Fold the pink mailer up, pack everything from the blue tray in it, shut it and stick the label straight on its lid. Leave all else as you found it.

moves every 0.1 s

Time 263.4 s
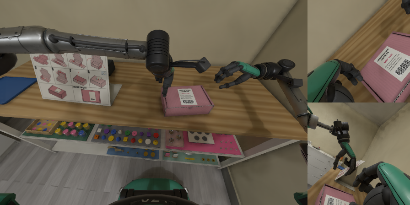C548 R573564337426567494433427512030t515524624i524569626m506569626r490540566l479539559e609566262 L511569331501600503474503403047t515484624i524422625m506422625r491459566l479461559e419512294 E500541

R523491471 L472495476
R513494483t501499500i500502500 L483497486
R504499495i499500500
L500501500
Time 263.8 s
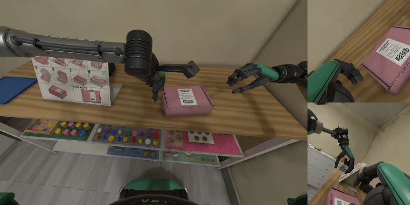C548 R580561329426567493433427512034t515522624i524572626m506571625r490540566l479539559e614565255 L504567325501600502474502403049t515485625i524421625m506421625r491459566l479461559e411511291 E500541

hold
hold
hold
R500499498
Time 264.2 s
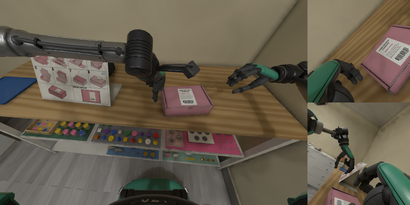C548 R580561329426567493433427512034t515522624i523571626m506571626r490540566l479539559e614565255 L504567325501600502474502403050t515485625i524421625m506421625r491459566l479461559e411511291 E500541

hold
hold
hold
hold
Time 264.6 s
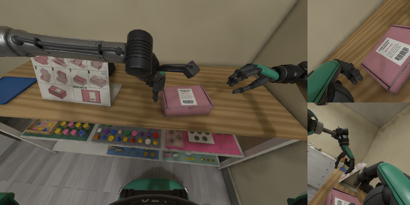C548 R580561329426567493433427512034t515522624i523571626m506571625r490540566l479539559e614565255 L504567325501600502474502403050t515485625i524421625m506421625r491459566l479461559e411511291 E500541

hold
hold
hold
hold
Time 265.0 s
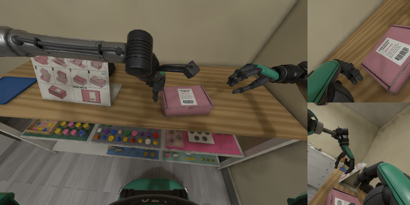C548 R580561329426567493433427512034t515522624i523571626m506571625r490540566l479539559e614565255 L504567325501600502474502403050t515485625i524421625m506421625r491459566l479461559e411511291 E500541

done
